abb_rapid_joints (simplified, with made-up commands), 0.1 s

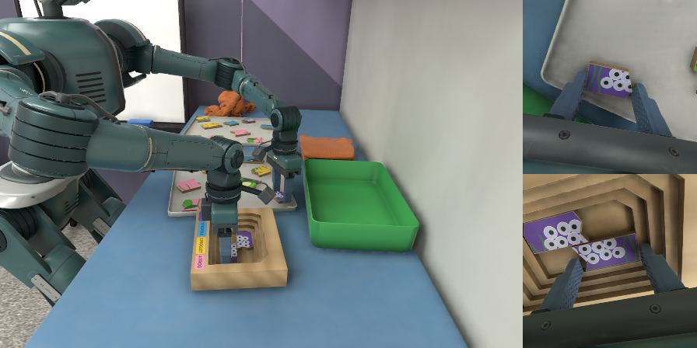R joints 90 41 -110 103 -95 69 49, 443 -174 29, 1 1 -100, 25 -97 -1, 68. L joints 78 24 -94 75 82 -79 -94, 529 116 21, 0 0 -100, -55 83 0, 53. Torso joints 315. Base. Camera 601 -810 498, -13 90 -42, 99 15 3
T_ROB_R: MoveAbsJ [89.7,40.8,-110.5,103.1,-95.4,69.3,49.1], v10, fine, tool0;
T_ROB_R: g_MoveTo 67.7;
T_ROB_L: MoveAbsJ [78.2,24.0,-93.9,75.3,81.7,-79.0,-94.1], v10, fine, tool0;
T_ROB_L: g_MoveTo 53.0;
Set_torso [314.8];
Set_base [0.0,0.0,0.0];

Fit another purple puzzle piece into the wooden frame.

T_ROB_R: MoveAbsJ [90.0,41.0,-110.3,103.4,-95.1,69.6,49.2], v20, fine, tool0;
T_ROB_R: g_MoveTo 79.0;
T_ROB_L: MoveAbsJ [78.5,24.2,-93.7,75.6,81.9,-79.4,-93.9], v20, fine, tool0;
T_ROB_L: g_MoveTo 43.1;
